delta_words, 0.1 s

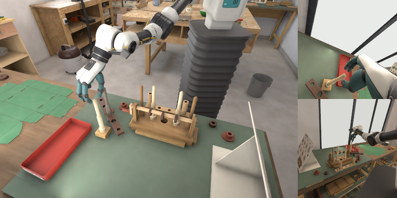R -202 376 455, -5 100 -7, -64 -9 -77, 31, tips 15 24 124, 24 70 125, 7 69 125, -10 41 66, -22 39 59. Base. Camera 607, 0 65 76, 100 -1 0

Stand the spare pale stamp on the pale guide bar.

R down 7 away 1t500499500i500500500r500500500l500500500 B500500500
